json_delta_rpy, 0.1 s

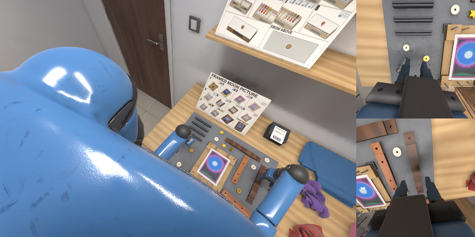R 466 -238 122, 0 0 -100, 10 -100 0, 50. L 354 221 125, 24 2 -97, -8 -100 -4, 30. Base. Camera 80 46 932, 38 35 -86, 68 -74 0

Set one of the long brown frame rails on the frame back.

{"right": {"position": {"x": 0.1, "y": 0.0, "z": -2.2}}, "left": {"position": {"x": 0.3, "y": 0.2, "z": 0.1}}}
